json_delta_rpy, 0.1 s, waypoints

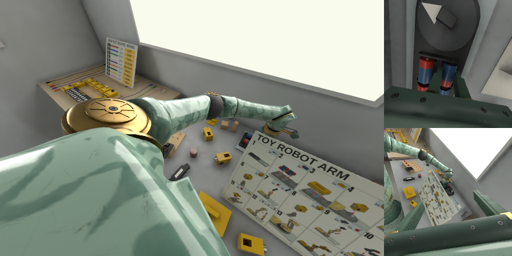R 479 -233 557, 22 82 -53, 91 3 42, 110. L 617 233 37, 0 -1 -100, -90 -44 1, 25. Base. Head 62 47. Camera 139 70 571, 33 60 -73, 88 -48 0

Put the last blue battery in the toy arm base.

{"right": {"position": {"x": 0.0, "y": -0.1, "z": 0.2}}, "left": {"position": {"x": -0.4, "y": 0.4, "z": -3.6}, "rotation": {"roll": -0.2, "pitch": 0.1, "yaw": 0.2}, "grip": 0.30}, "base": {"forward": 0.2, "left": 0.1, "turn_left": 0.0}, "head": {"pan": -0.4, "tilt": 0.1}}
